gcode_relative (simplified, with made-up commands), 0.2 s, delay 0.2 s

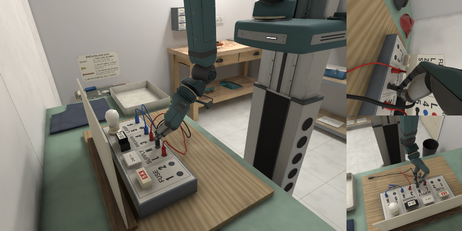R 536 82 113, 54 -40 -74, 59 80 0, 0, tips 15 37 124, 16 53 126, 7 44 66. Camera 697 591 461, -34 -81 -47, -91 41 -5

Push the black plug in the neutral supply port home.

G91 G1 X0.4 Y0.8 Z0.1
M100 (middle) 0.0 1.1 -0.3
